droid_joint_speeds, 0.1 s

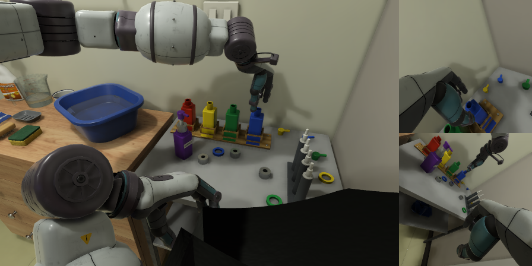R joints 17 -5 -52 139 -68 -115 19, 377 -19 911, 0 -39 -92, 95 -29 12, 50, tips 22 23 154, 30 93 155, 6 93 154. L joints 107 27 -92 86 52 -59 60, 870 -17 959, 3 -4 -100, -98 19 -3, 45, tips 21 -20 155, 28 -99 157, 6 -72 144. Torso joints 476. Base. Camera 163 -145 1306, 74 37 -57, 44 -90 -2

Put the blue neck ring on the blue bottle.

[0.00, 0.00, 0.00, 0.00, 0.00, 0.00, 0.00, 0.58, 0.000, 0.000, 0.000, 0.000, 0.000, 0.000, 0.000, 0.000, 0.000, 0.00, 0.00, 0.00, 0.00, 0.00, 0.00, 0.00, 0.33, -0.001, 0.053, -0.012, -0.014, -0.051, -0.016, 0.004, 0.000, -0.096, 0.000, 0.000, 0.000, 0.00]
